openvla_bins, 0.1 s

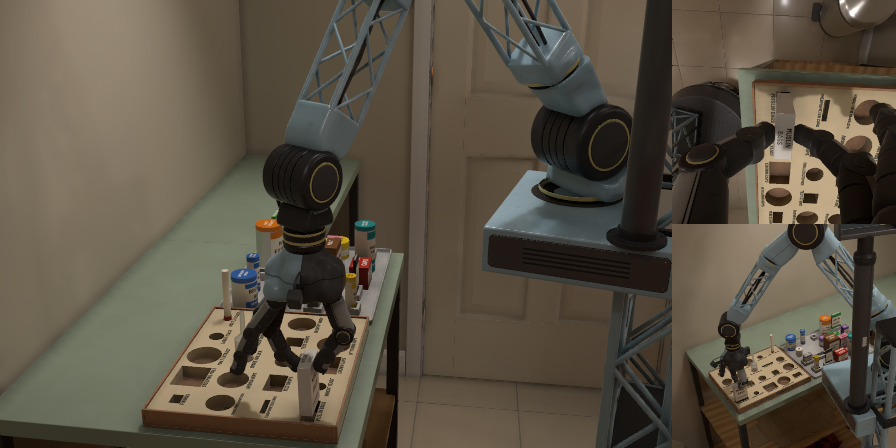R -42 196 1206, 1 94 34, -99 -5 16, 15, tips 0 -20 176, 30 97 176, 0 18 178, -30 95 175. Camera 717, -1 -94 -34

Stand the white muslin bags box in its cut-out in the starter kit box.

129 129 128 129 127 128 0 128 128 128 128 128 128 128 128 128 128 128 128
